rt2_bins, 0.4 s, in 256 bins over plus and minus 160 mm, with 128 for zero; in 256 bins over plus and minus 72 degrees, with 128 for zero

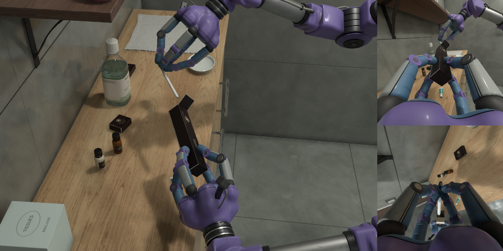R 726 -392 233, 73 25 -63, -65 51 -56, 6, tips 0 -17 178, 17 1 177, 2 9 178, -8 -3 178. L 700 -89 168, 12 -97 19, -80 1 60, 27, tips 0 25 179, 25 0 180, 0 -21 179, -26 0 179. Camera 815 658 873, -11 -77 -63, -99 15 0

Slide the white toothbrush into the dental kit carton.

0 121 150 122 119 127 120 255 128 129 127 127 127 127 127 126 126 130 128 126 128 128 128 128 128 128 239 128 128 128 128 128 128 128 128 128 128 128 128
